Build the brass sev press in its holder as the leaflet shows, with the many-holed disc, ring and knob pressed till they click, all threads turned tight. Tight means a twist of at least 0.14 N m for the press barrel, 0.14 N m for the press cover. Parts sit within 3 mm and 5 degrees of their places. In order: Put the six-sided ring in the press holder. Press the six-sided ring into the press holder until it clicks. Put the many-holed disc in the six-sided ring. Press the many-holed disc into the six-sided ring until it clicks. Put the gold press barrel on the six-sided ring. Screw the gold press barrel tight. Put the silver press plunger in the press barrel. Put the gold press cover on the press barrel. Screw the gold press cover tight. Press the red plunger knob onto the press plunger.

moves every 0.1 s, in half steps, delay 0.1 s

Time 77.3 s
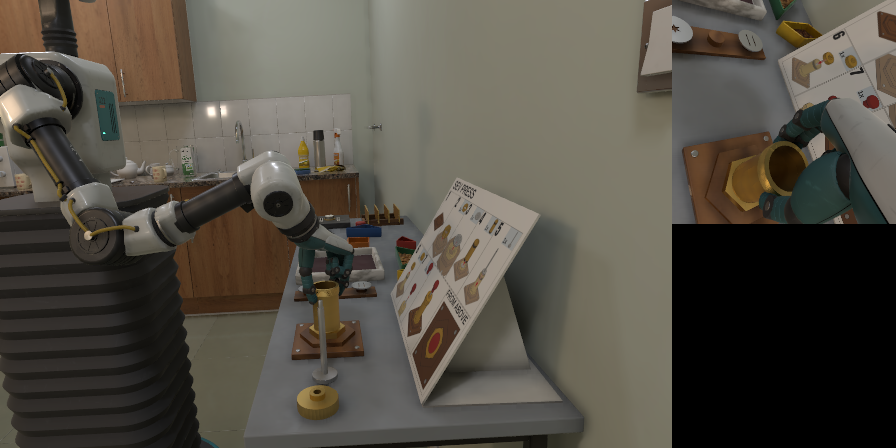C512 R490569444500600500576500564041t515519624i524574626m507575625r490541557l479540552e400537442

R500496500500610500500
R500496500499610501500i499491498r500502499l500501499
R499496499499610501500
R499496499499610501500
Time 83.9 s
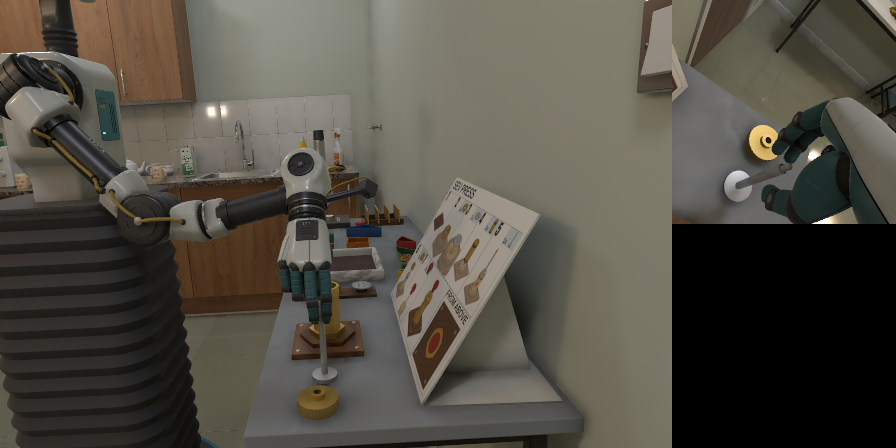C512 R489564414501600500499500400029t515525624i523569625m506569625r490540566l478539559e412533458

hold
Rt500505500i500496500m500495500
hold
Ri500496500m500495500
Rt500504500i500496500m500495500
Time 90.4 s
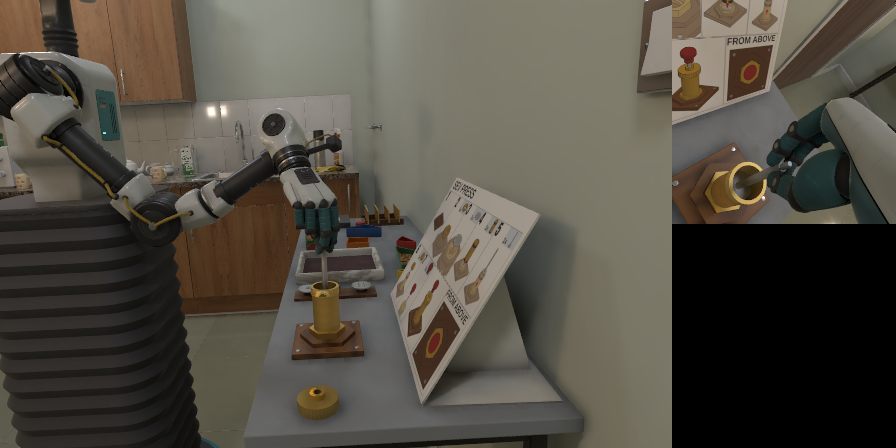C512 R490549444501600500549500413000t515539624i524556625m506552626r490543556l478541551e408537478

R497552503
R497536503
R497516503t499507498i498493497m500498499
R497504503
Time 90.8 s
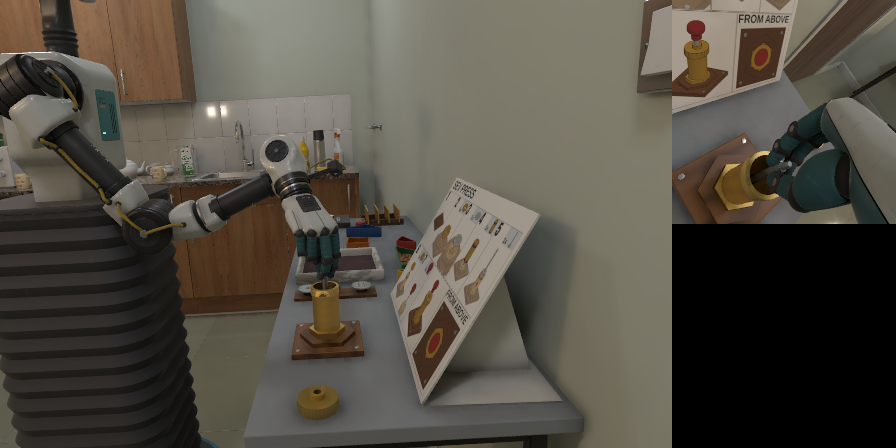C512 R489559445501600500549500413000t515539624i524556625m506552626r490543556l478541551e403540477

R499498501
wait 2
Rt500507498i499495498m500499500
Rt500503499i500498499
Rt500499500i500501500m500501500
Rt500497500i500502500m500503500
Rt500495500i500504500m500505500
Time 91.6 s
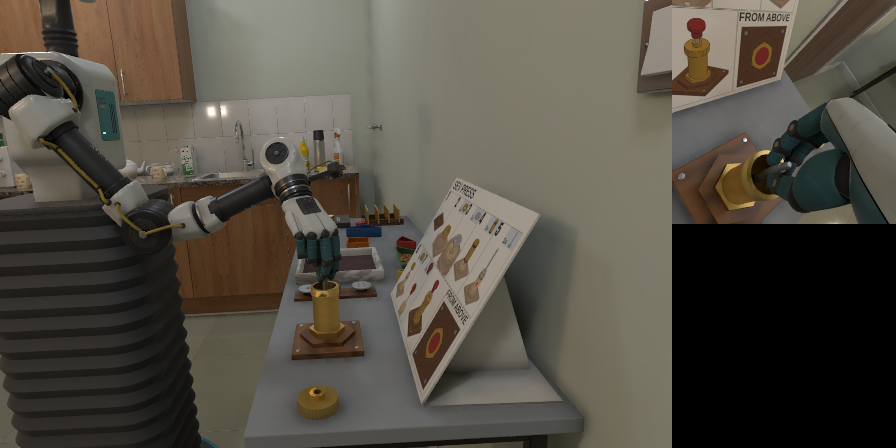C512 R489560445501600500549500413002t515537625i524556625m506552626r490543556l478541551e403541477

Rt500487500i500512500m500518500r500499502l500499502
Rt500477500i499524500m500524499r500498506l501498505
Rt500469500i499530501m500532500r500499504l500499504
Rt500477500i500523500m500524500r500497504
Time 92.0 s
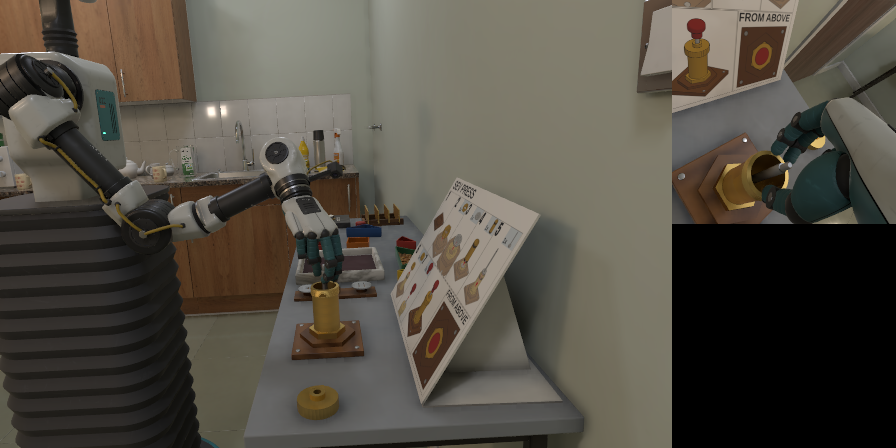C512 R490560445501600500549500413038t515520625i524574626m506572625r490541560l479540554e403541477

Rr500498504l500500502
hold
hold
Rr500500502l500500502
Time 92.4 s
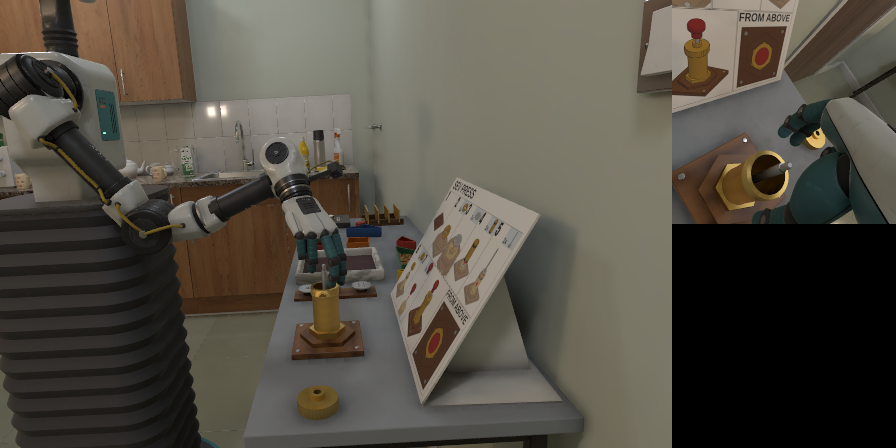C512 R490560445501600500549500413075t515502625i524592626m506591626r490539564l478540557e403541477

hold
Rr500501501
R497490503500488500500r500501501l501500501
R497484503500470500500
R499478501500452500500
R497472500500440500500
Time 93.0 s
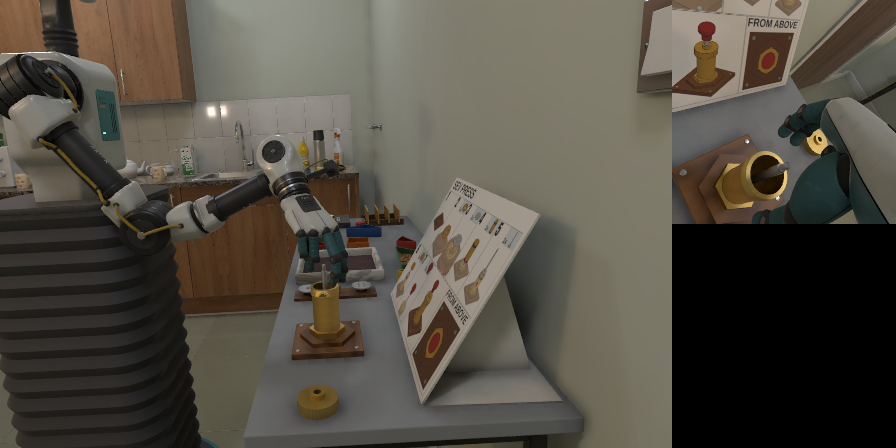C512 R490558445501600500558500418075t515502625i524592626m506591626r490540566l479540559e402541476

R497468500500434500500
R497468500500432500500
R498472479501442499500
R496478446501458499500
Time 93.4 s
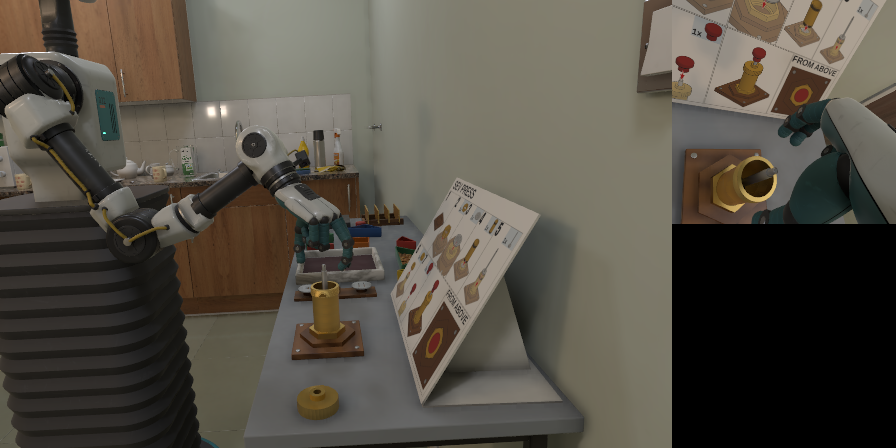C512 R489553444500600501589500454075t515502625i524592626m506591626r490540566l479540559e399543468

R493490418500472500500
R491502400500482500500
R491512394500486500500
R493520398500486500500
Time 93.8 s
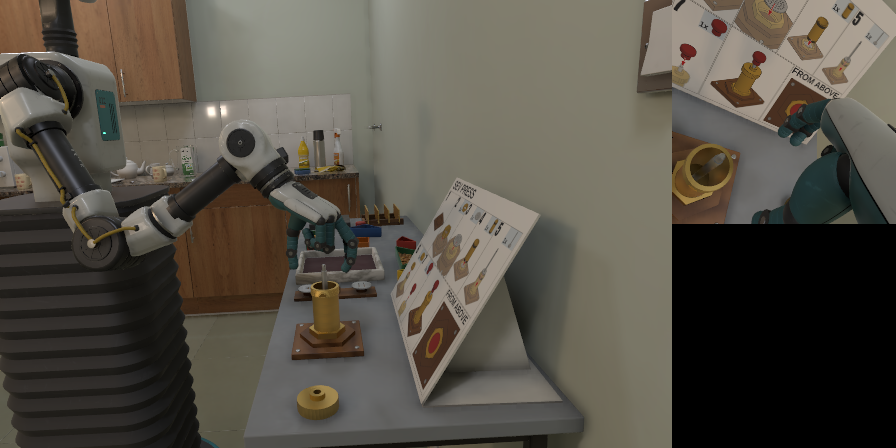C512 R489551428500600500597500477075t515502625i524592626m506591626r490540566l479540559e396541444

R493530401500486500500
R493542404500486500500
R493558418499486499500
R495572431499486499500
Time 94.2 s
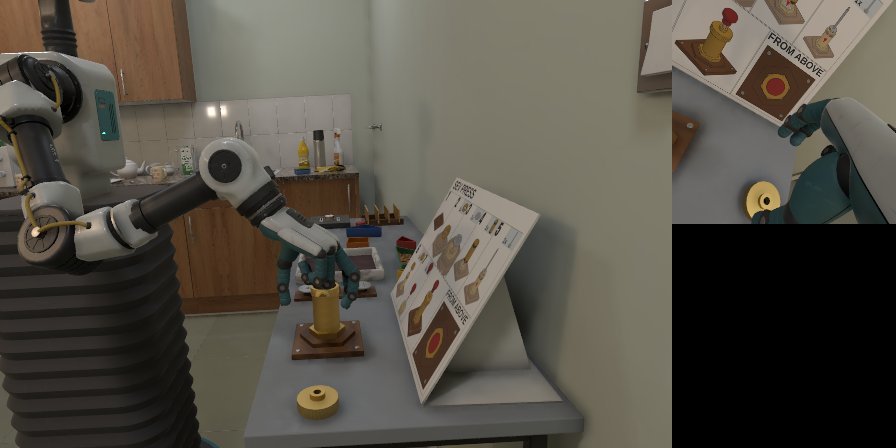C512 R487558406499600501599501488075t515502625i524592626m506591626r490540566l479540559e389534425

R495574453499488499500
R497564477499490499500
R497540494
R499514501
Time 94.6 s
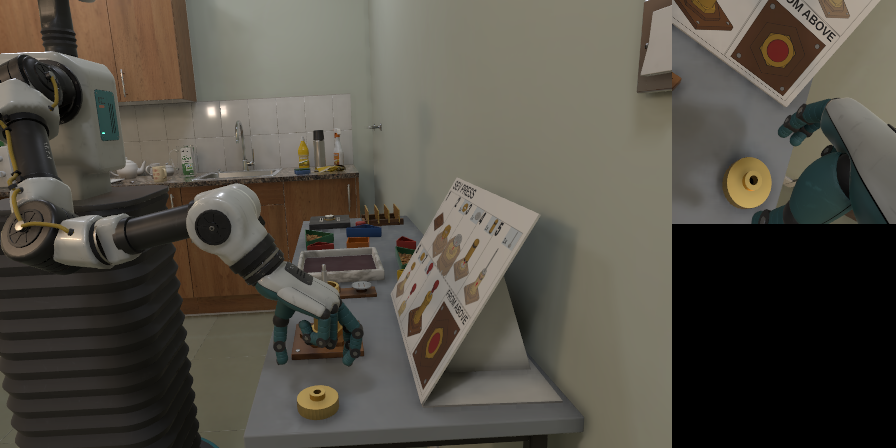C512 R487574395499600500600501498075t515502625i524592626m506591626r490540566l479540559e388532421

R499500501500500500500
hold
hold
R497508506
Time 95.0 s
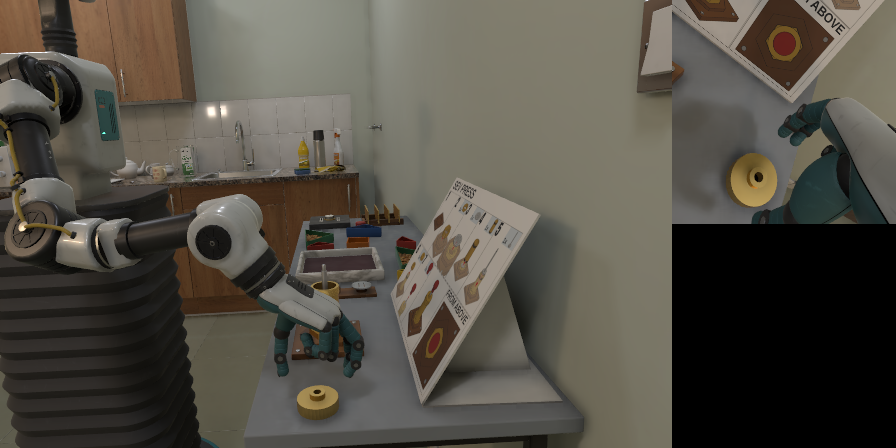C512 R487577394499600500600501499075t515502625i524592626m506591626r490540566l479540559e388532422

R496526507500500497500
R496536507
R496534504
R497530503
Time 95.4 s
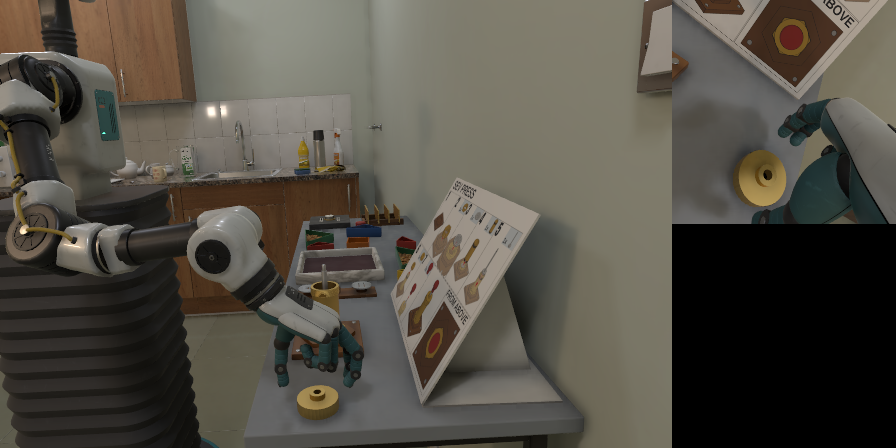C512 R487582395500600500600500499075t515502625i524592626m506591626r490540566l479540559e388534423

R499532501
R499522501
hold
hold
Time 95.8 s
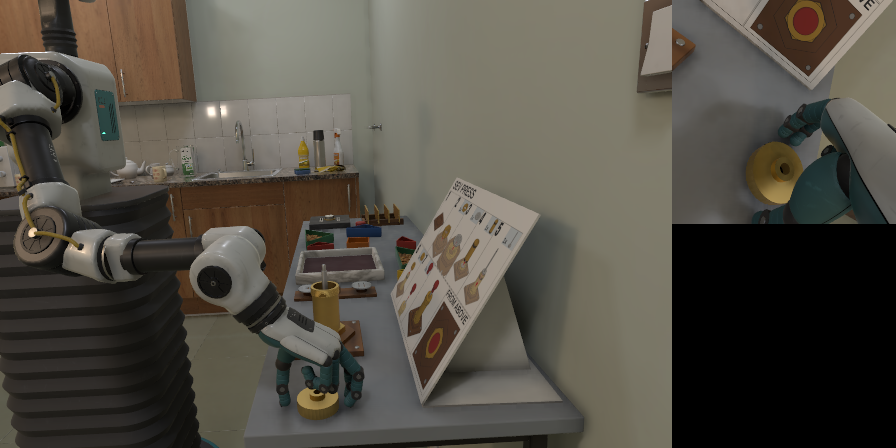C512 R487589395500600501600500499075t515502625i524592626m506591626r490540566l479540559e389535426

Rt500501500i500498500m500498500
Rt500510500i500489500m500488500
Ri500488500
Rt500510500i500489500m500488500
Rt500509500i500495500m500494500
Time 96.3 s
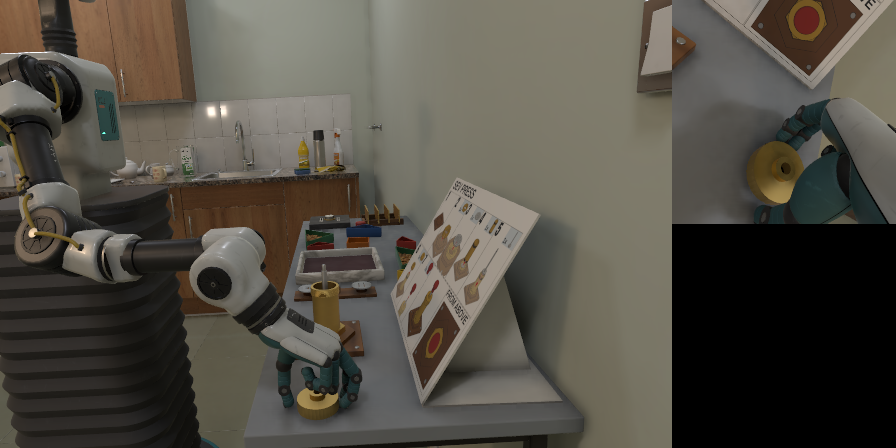C512 R487589395500600500600500499058t515509625i524583626m506582626r490540566l479540559e389535426

Rt500498500i500499500m500499500
Rt500505500i499497500m500497499r500500499
Rt501512499i499494499m500493498r500500497l500500498
Rt501518498i499492499m500491498
R499476501r500500497l501500497
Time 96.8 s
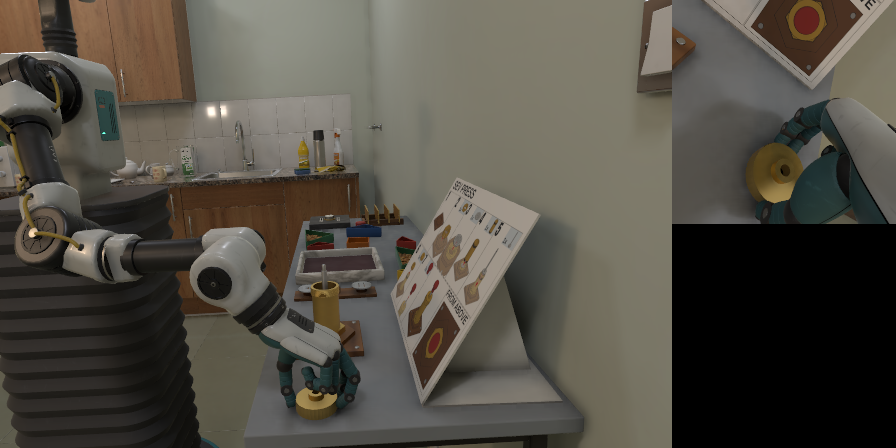C512 R487589395500600500600500499053t515511625i524579626m506579626r490540565l479540559e389535426

R499450501t501518497i499490499m500490498r500500497
R499422501r500500497l501501498
R497402503r500500497l500500498
R497392506500494500500r500500497l500500498
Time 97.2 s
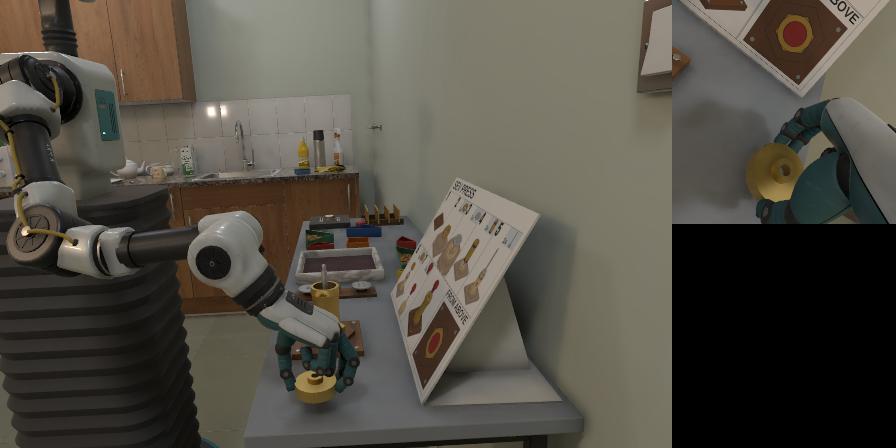C512 R487580395501600500600499499051t515512624i524578626m507578625r490540561l479540556e387533423

R499390507500486500500
R501404531501472501500r500501497l500501498
R503422564501454501500
R506440589500444500500
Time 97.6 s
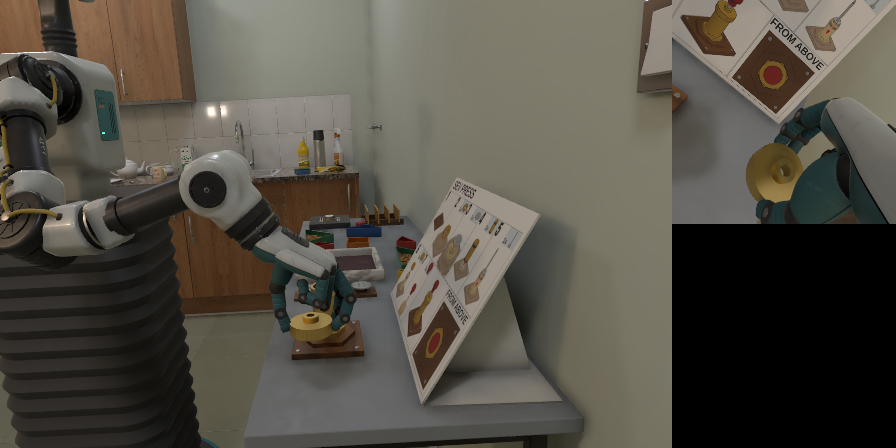C512 R487559398500600500600500510051t515512624i524578626m507578625r491540559l479540553e388528416

R507458599500442500500r499501499l500501499
R508470607500440500500
R505478607500440500500
R506484609501440501500i500491499r500501499l500500499
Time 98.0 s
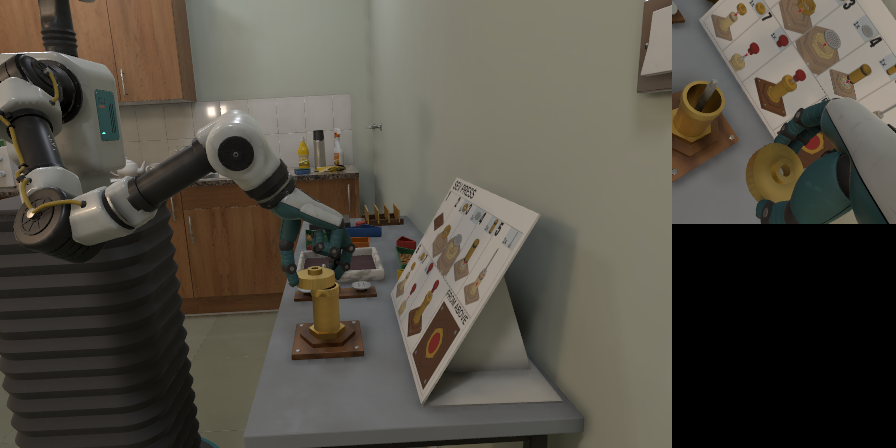C512 R488549418500600500587500550051t515512624i524578626m507578625r490541557l478542552e395528422

R506488603501442501500
R504494590500452500500
R503502566500466500500
R499504538500480500500
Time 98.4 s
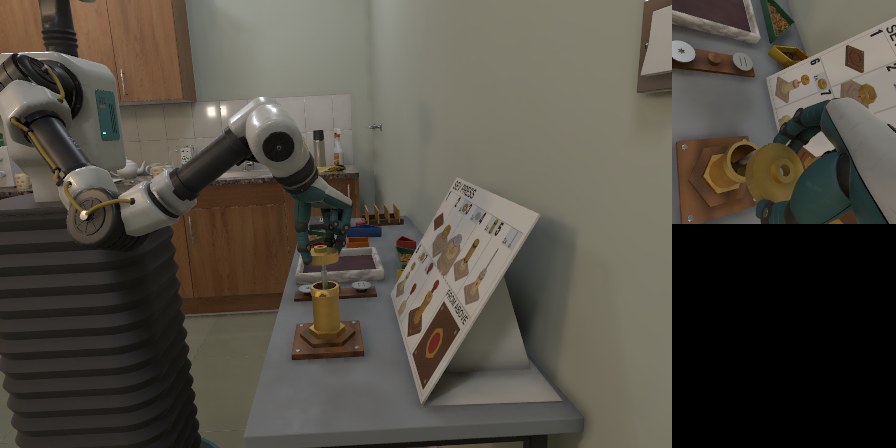C512 R490548439500600500559500581051t515512624i524577626m507578625r490542556l478542551e406529435

R497500514500492500500
hold
hold
R499506501
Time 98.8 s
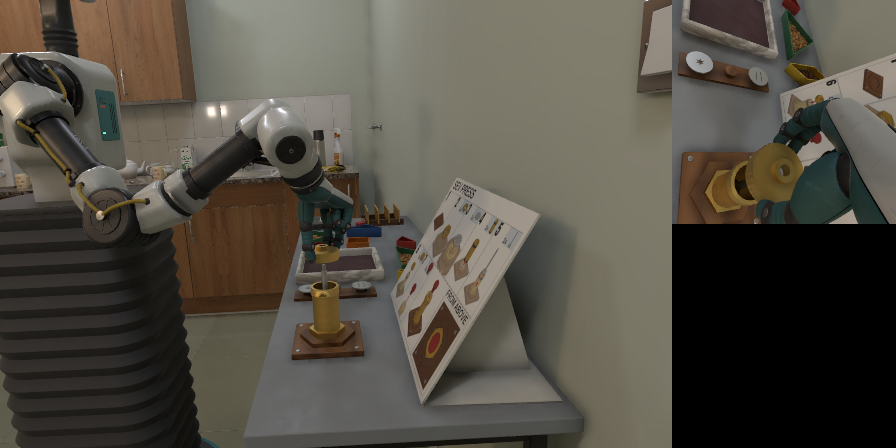C512 R490549444500600500551500586051t515512624i525577626m507578625r490542556l478542551e408529438

R500516503
R500522503501500501500
R499522501
R497522503501500499500
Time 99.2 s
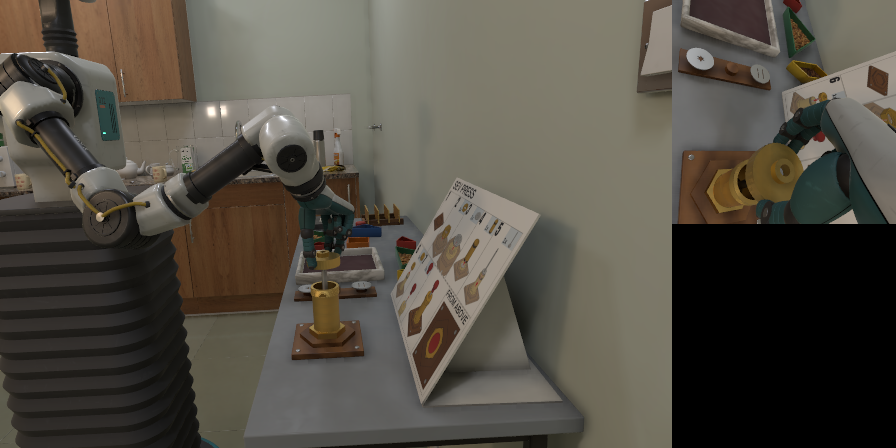C512 R490552444500600500551500586051t515512624i525577626m507578625r490542556l478542551e408530439

R497520503
R497510503
hold
hold
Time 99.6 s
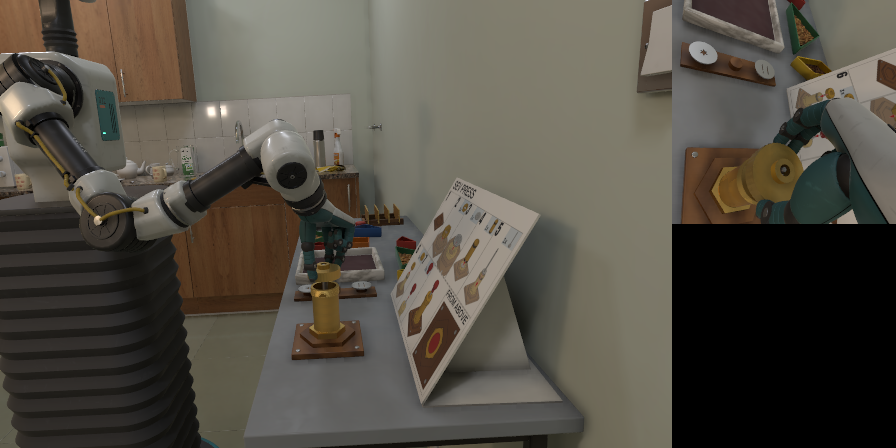C512 R490557444500600501551499586051t515512624i525577626m507578625r490542556l478542551e406531439

R499496504
R500496506
R500498503
R499500501
R497502503
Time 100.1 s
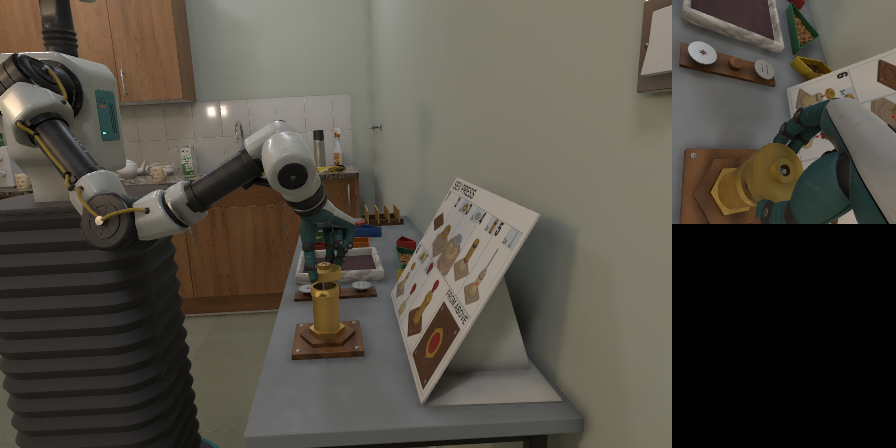C512 R490558445500600501551499586051t515512624i525577626m507578625r490542556l478542551e407531440

R497504503
hold
R499504501
hold
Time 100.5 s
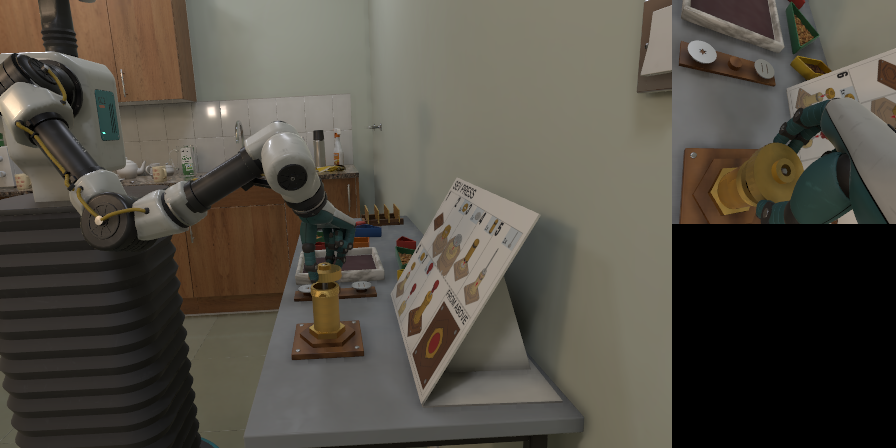C512 R490558445500600501551499586051t515512624i525577626m507578625r490542556l478542551e407531440

hold
R497496503
R497492503
R499492501
hold
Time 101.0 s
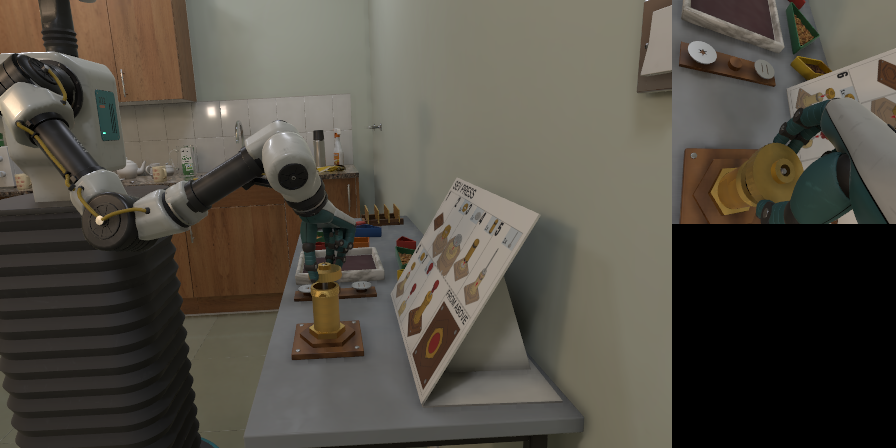C512 R490558445500600501551499586051t515512624i525577626m507578625r490542556l478542551e407531440

hold
hold
R494496503
hold
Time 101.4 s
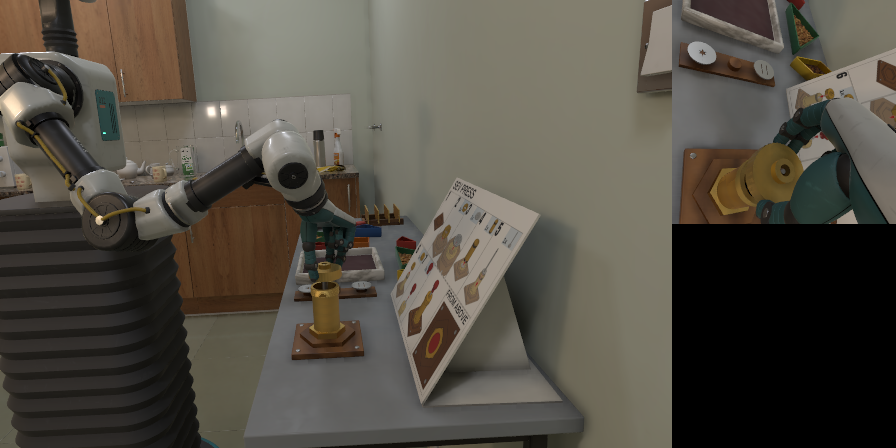C512 R490557445500600501551499586051t515512624i525577626m507578625r490542556l478542551e407531440

R496498501
R497500500
R499502501
R497502503
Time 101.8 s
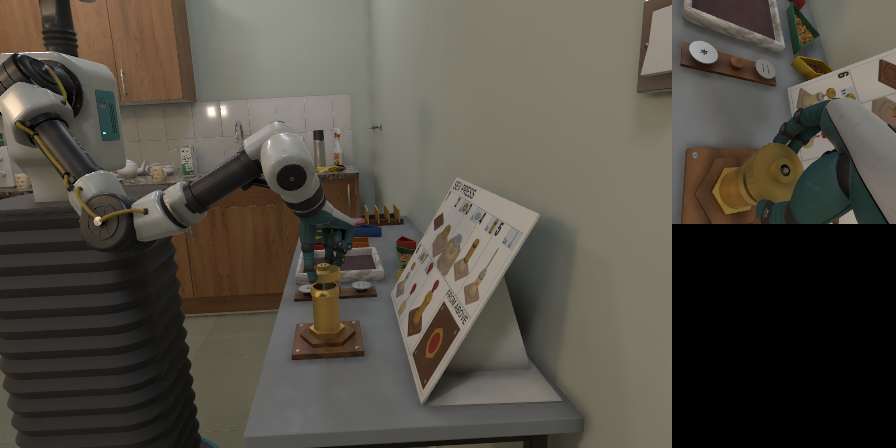C512 R490558445500600501551499586051t515512624i525577626m507578625r490542556l478542551e406531439

hold
hold
R499496501
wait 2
R497502503
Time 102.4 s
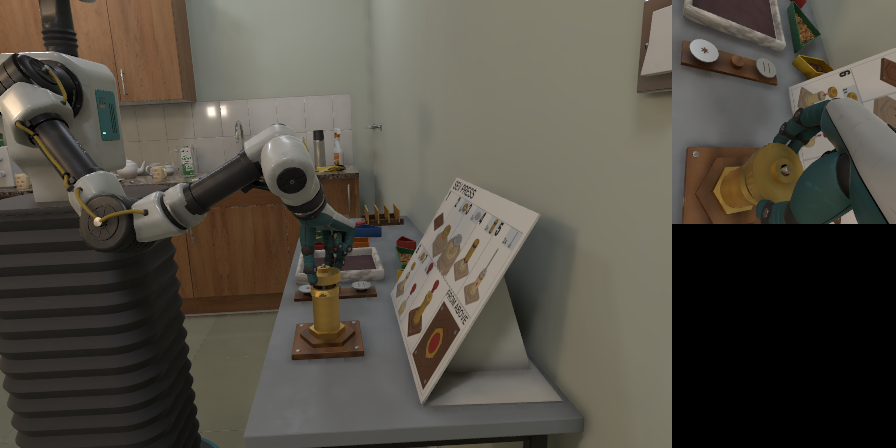C512 R490559445500600501551499586051t515512624i525577626m507578625r490542556l478542551e406532440

R497508503
R496510501
R497506500
R499504501
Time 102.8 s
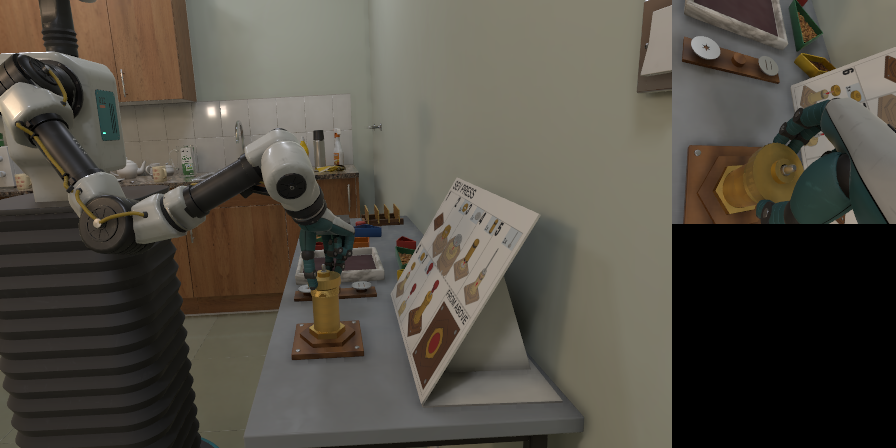C512 R490561445500600501551499586051t515512624i525577626m507578625r490542556l478542551e405532440

R499502501
R497502503t502519498i498491499r500501500
R497502503
hold
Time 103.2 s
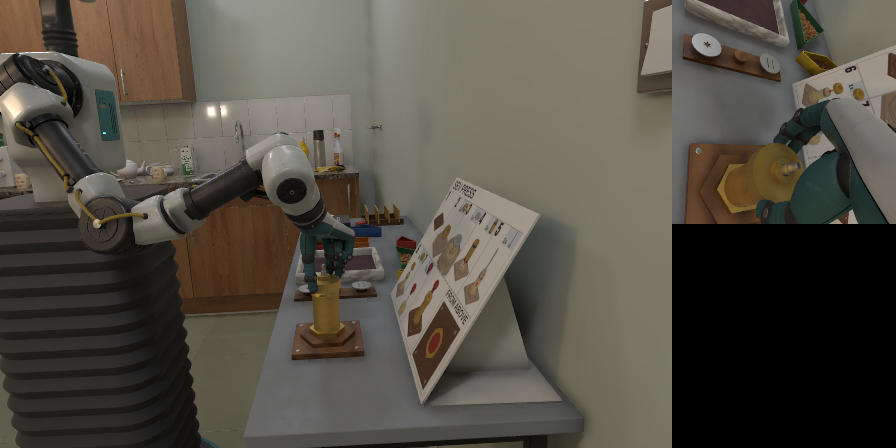C512 R490563445500600501551499586051t515512624i524577626m507578625r490543556l478542551e405532440

hold
R499496501500530500500
R499496501500564500500
R497496500499588501500
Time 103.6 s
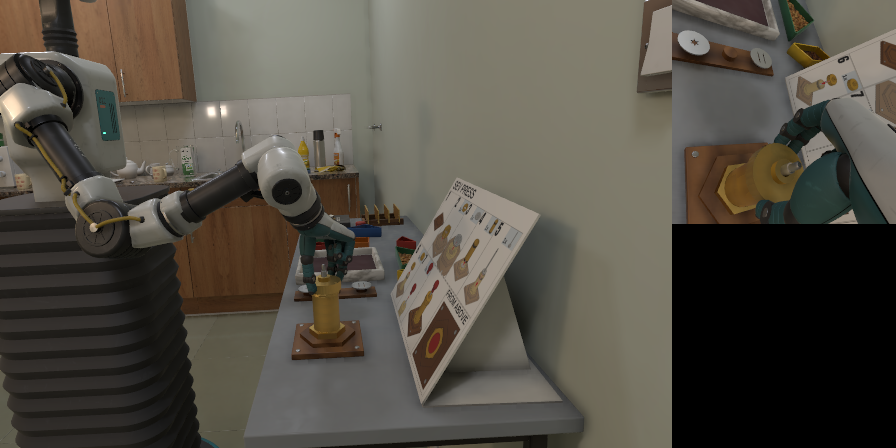C512 R490563445500600501564499577051t515512624i524577626m507578625r490543556l478542551e403534440

R499498501499602501500
R499498501500608500500
R497498500500608500500
R497498500499606501500
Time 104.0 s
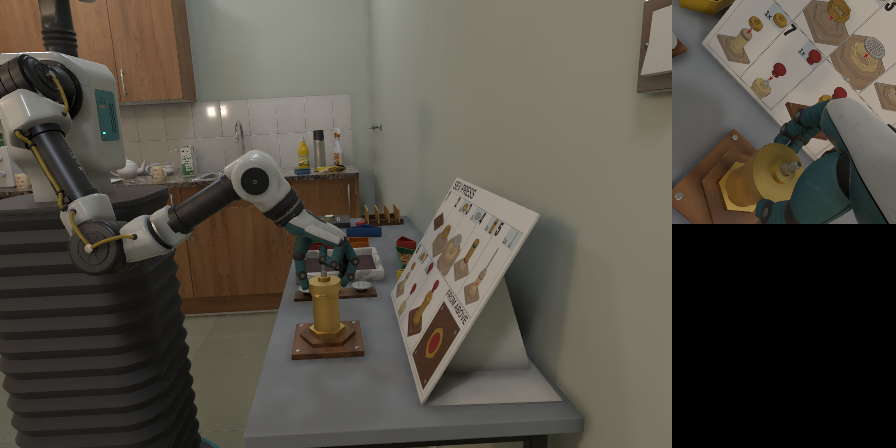C512 R490563444500600502599499513051t515512624i524578626m507578626r490543556l478542551e394543449

R497498500497606503500
R497496500497608503500
R496496501497608503500
R496498501497610503500
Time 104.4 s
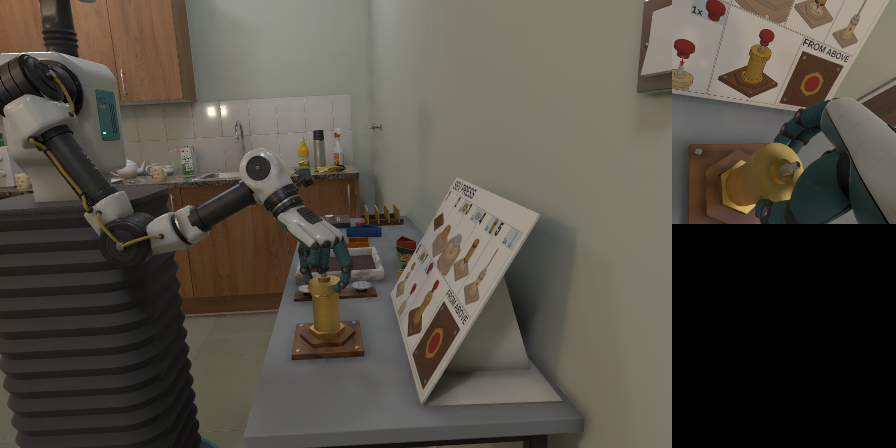C512 R490563444501600502578500438051t516512625i524578626m507578626r490543556l478542551e396545469

R494498503497612503500
R494496503500610503500t500518498i499491498
R494496503500608503500
R494496503499574501500
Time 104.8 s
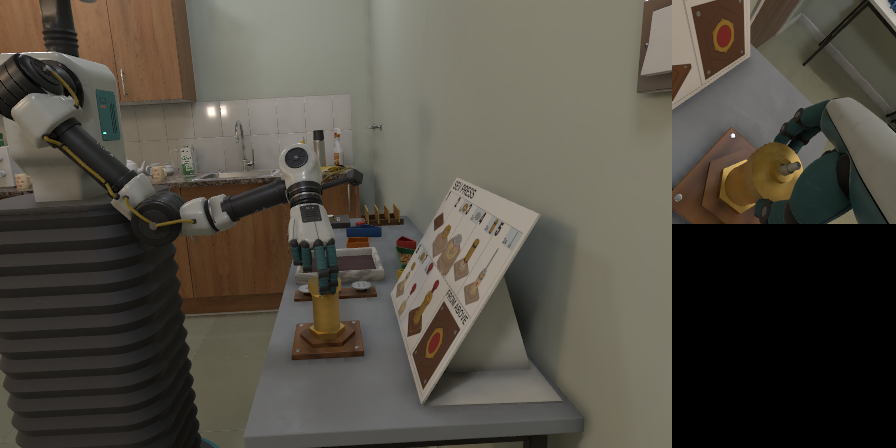C512 R490563444501600501507501400051t517512625i524578625m507578625r490543556l478542551e408537478

R494494503499530501500
hold
Rt498518498m499491498
R496496501t498516498i499492499m499492498
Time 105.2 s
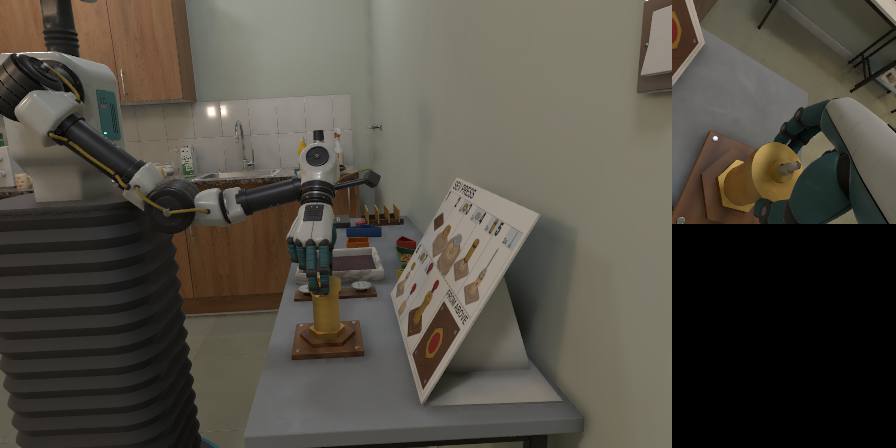C512 R489563444500600500483500401051t517512625i524578625m507578625r490543556l478542551e415531478

Rt499507500i500497500m500497500
Rt501499500i500501500m501501500
Rt501497500i500503500m501503500
R500498503t501496500i500505500m500505500
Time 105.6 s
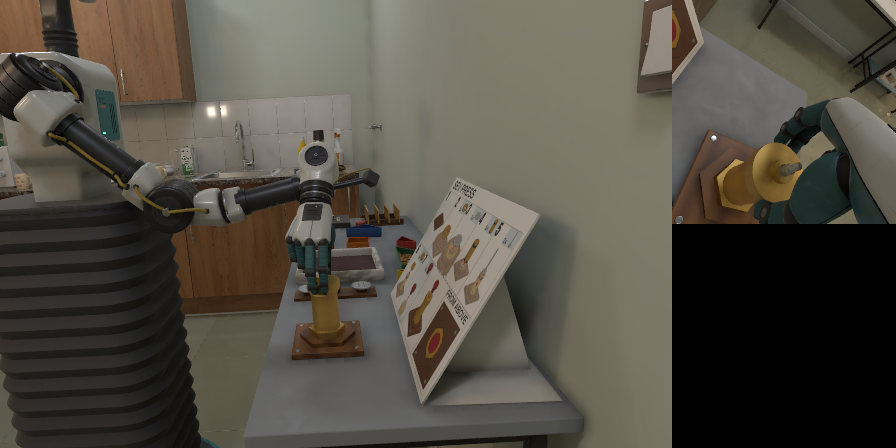C512 R489563444500600500484500401054t517510625i524579625m507579626r490543556l478542551e415531478

R500498503500470500500t499496500i500507500m500507500r500498503l500499503
R500496503501432499500t498498500i500505500m499505500r500497504
R496496501501406499500t498500500r500499505l501498506
R497494500500396500500t499501500r500499503
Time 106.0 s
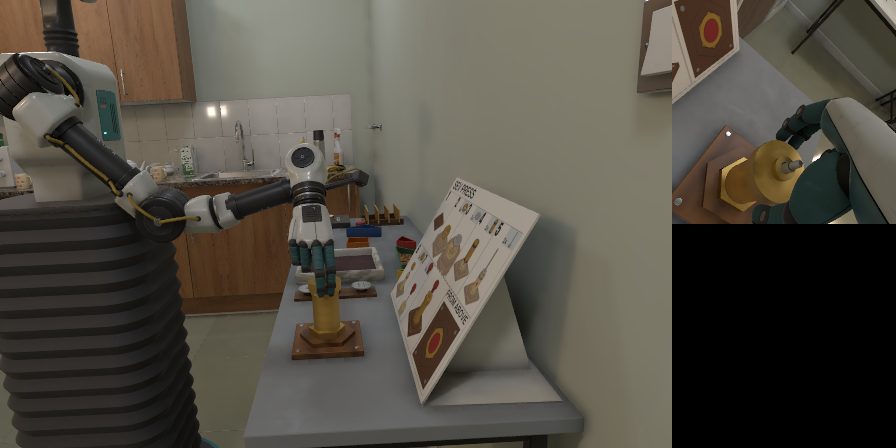C512 R489564444500600501517501401064t516507625i524586625m507586626r490541559l478541553e410535479

R499496501499390499500l500500503
R500498503499392499500t500501500r500500502l500500502
R500498503500390500500r500500502l500500502
R500496503501390499500r500500502
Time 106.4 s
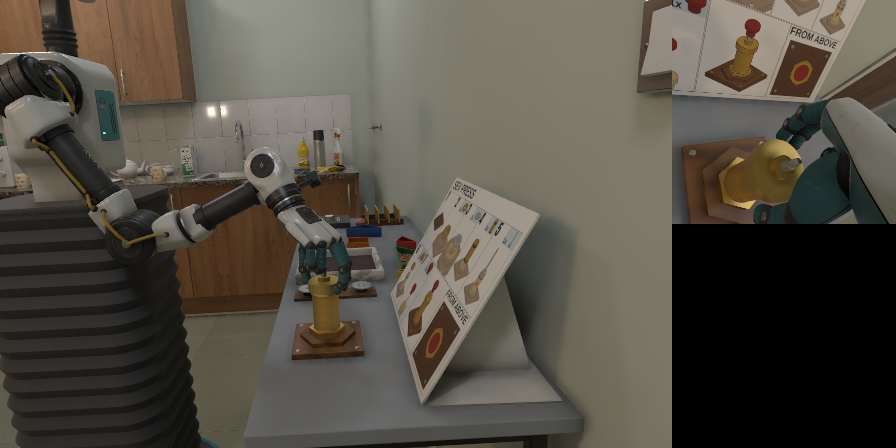C512 R489564444499600500583501445063t516508625i524586625m506586626r490540562l478540558e397544472

R499496501501392499500r500500502
R497496503501392499500r500500502l501500501
R499496504503394500500r500500502
R499494504501392501500
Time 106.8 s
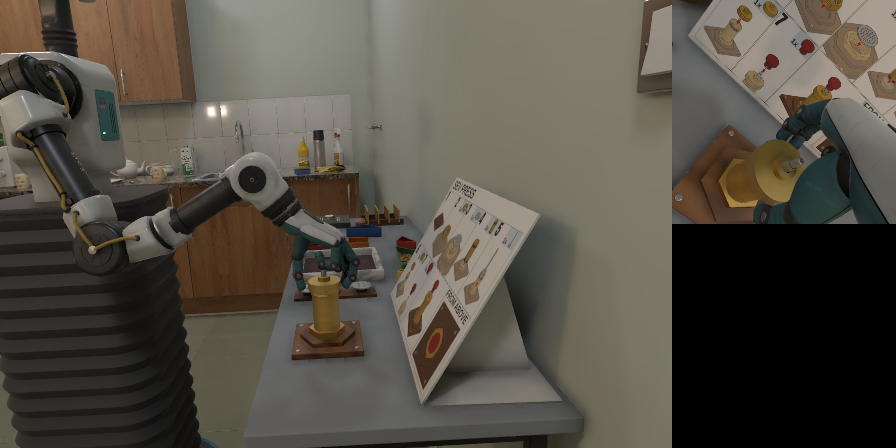C512 R489564444500600499597501523063t516508625i524586625m506586626r490540565l479539559e393545453

R499494501501390501500
R497496500503392500500
R497496500503394500500
R499494501501398501500
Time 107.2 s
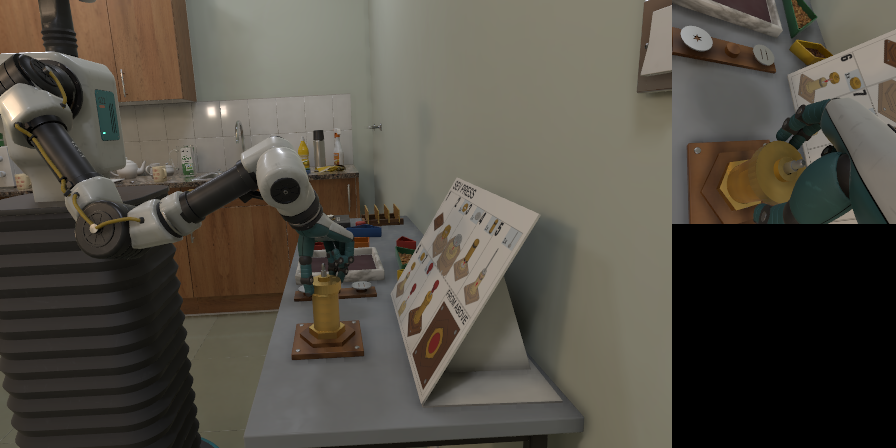C512 R489564444500600499558501582063t516508625i524586625m506586626r490540566l479539560e403534441

R497492503501420501500
R496492504501460501500
hold
R496496501
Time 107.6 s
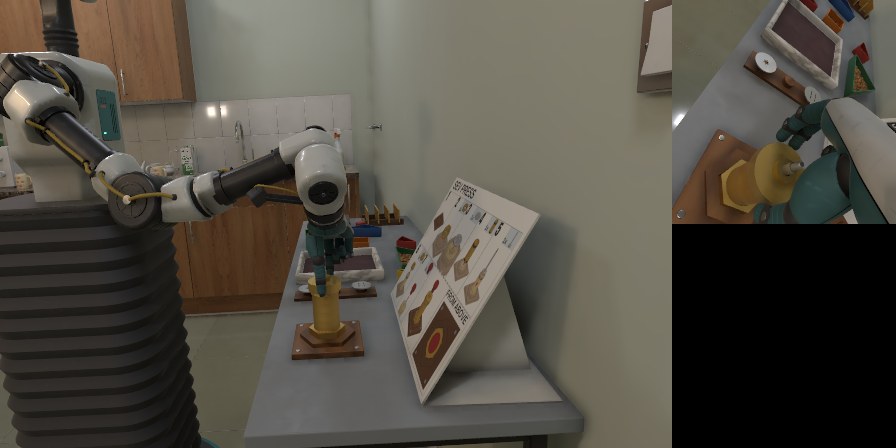C512 R489563444500600500506500600063t516508625i524586625m506586626r490540566l479539560e417523444

hold
hold
hold
R500498503
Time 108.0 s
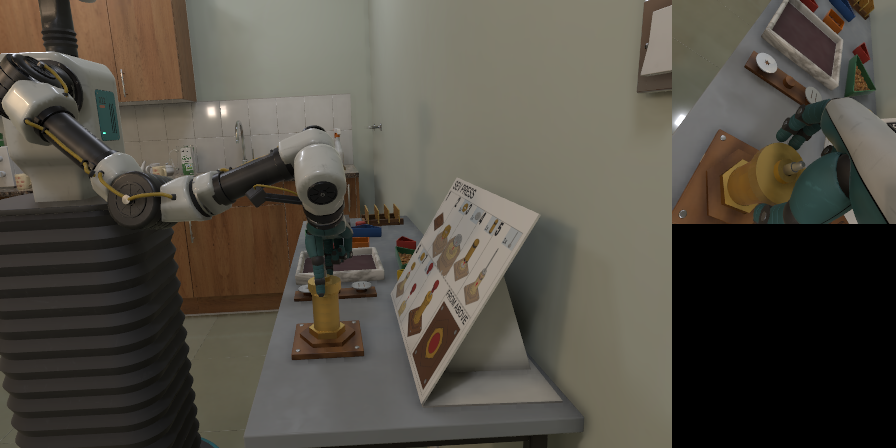C512 R489563444499600500506500600063t516508625i524586625m506586626r490540566l479539560e417523444

hold
hold
hold
Rt499511500i500490500m500489500
Rt500503500i499497500m500498499
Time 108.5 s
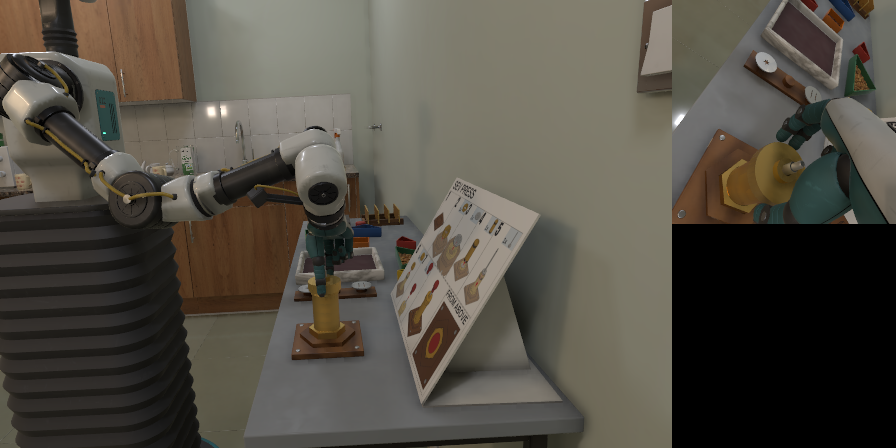C512 R489563444499600500506500600063t516508625i524586625m506586626r490540566l479539560e417523444

Rt500502500i500496500m500496500
Rt500502499m500498499
Rt500509499i500495500m500493499r500500498l500500498
Rt501516498i499492499m500491498r500500497
R499496501500520500500t501517498i499491499m500491498l500500497
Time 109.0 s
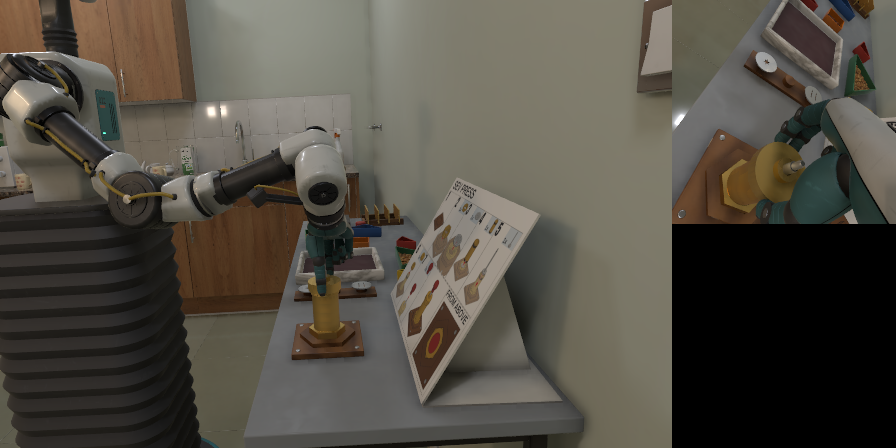C512 R489564444499600500506500600053t515512624i524580625m506580625r490540565l479539559e417523444

R499496501499556499500t501518498i499491499m500490498r500500497
R497496500499584499500t501518498i499491499r500500497l501500498
R497496500500600500500l501501498
R499496501500610500500r500500497l501501498
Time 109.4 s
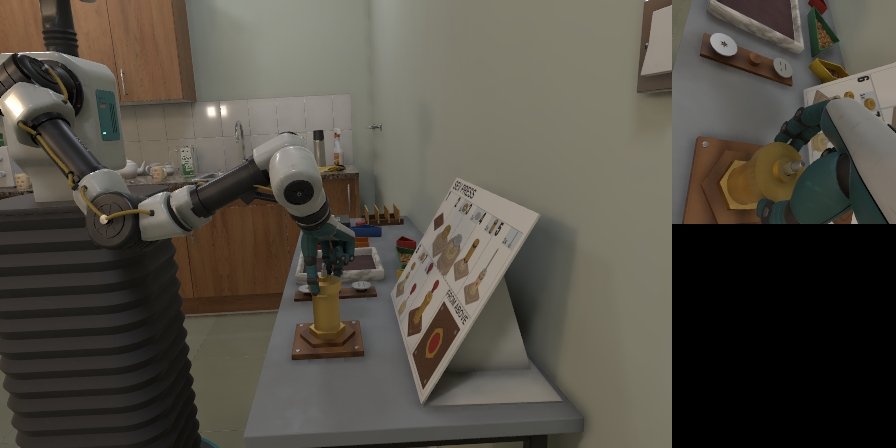C512 R490564444500600499541501591051t515513624i524579625m506579625r490540561l479539556e408531441

R499498501499610499500
R499498501499608499500r500501497l500500498
R499496501500608500500
R499496501499608501500l500500498
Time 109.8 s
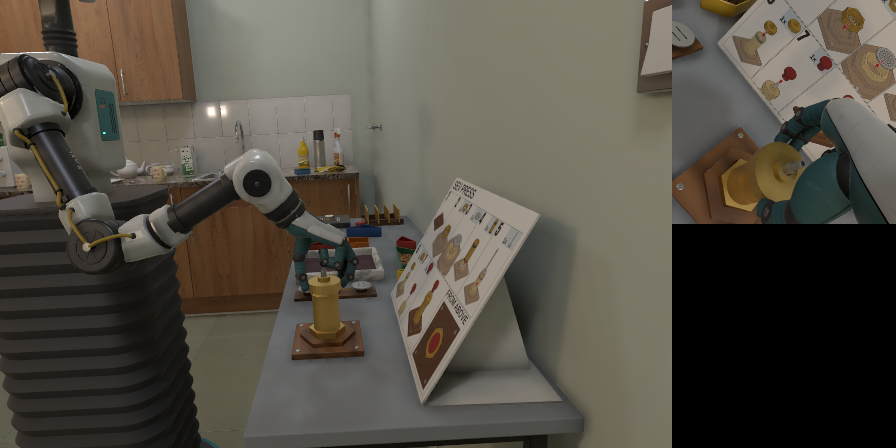C512 R490564444500600501597500523051t515513624i524579625m506579625r491541558l479540553e394543448

R499496501497610500500
R497498500497610500500r499501499l500501499
R496498501497610503500
R497496503497610503500
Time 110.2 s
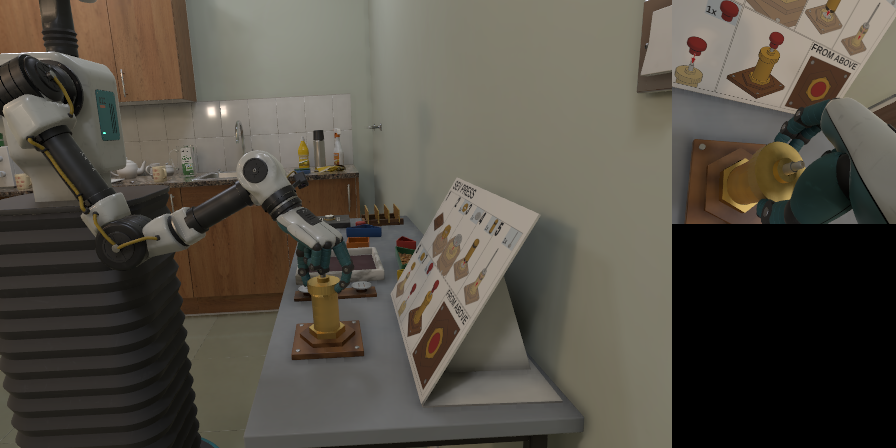C512 R490564444501600502588500453051t515513624i524579625m506579625r490541557l479541552e395546467

R497496503497612503500r500501499l500501499
R499498501499610501500
R497496503500610503500
R496496504499590501500
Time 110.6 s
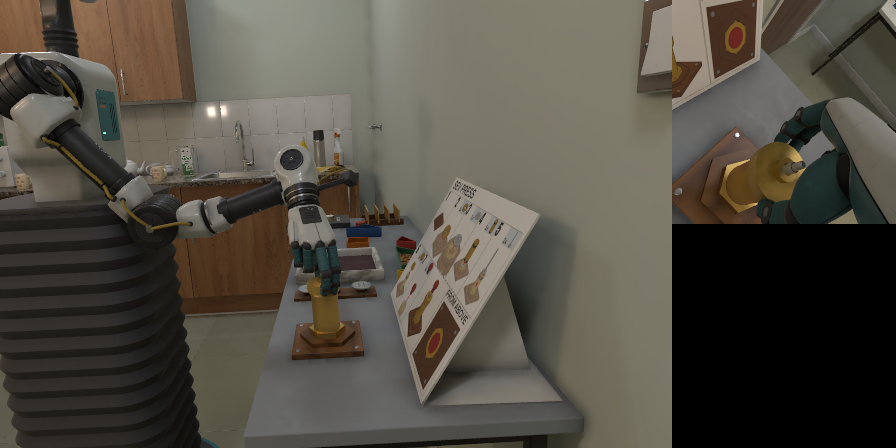C512 R490564444501600501515501401051t515513624i524579625m506579625r490542556l478542551e406538478

R497496503499546501500
hold
R496496501500502500500
hold
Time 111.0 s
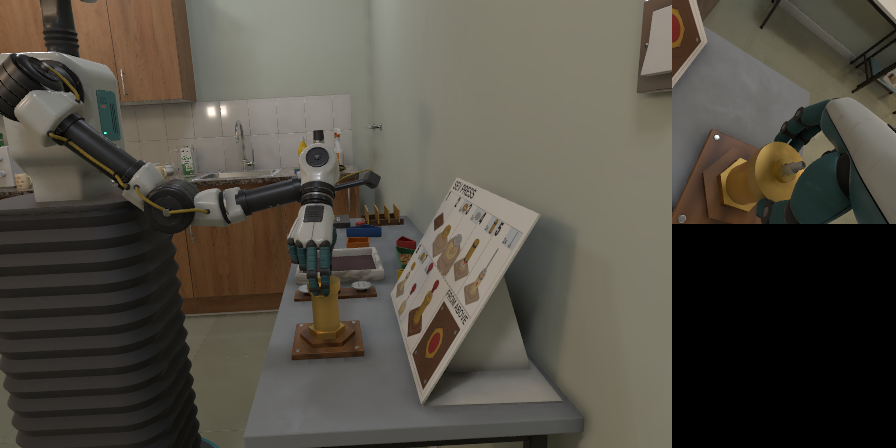C512 R490564444500600500484500401051t515513624i524579625m506579625r490542556l478542551e415531478

hold
Rt501510499i499495499m500495499
Rt500501500i500499500m500499500
R499496501500502500500t500498500i500502500m500502500
